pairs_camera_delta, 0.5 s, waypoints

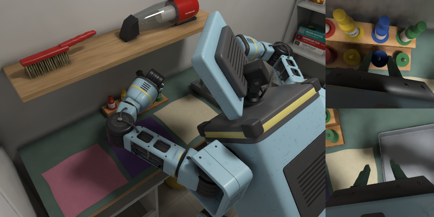R 215 -140 1301, -21 56 80, 72 -46 51, 57. L -85 -48 1299, -24 36 90, 86 -35 37, 42. Base. Camera 881, -1 -74 -67

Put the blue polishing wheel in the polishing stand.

R: position x=+0 y=+0 z=+0 | L: position x=-1 y=+16 z=+13 grip=-4 | base forward=+0 left=+0 turn_left=+0.0
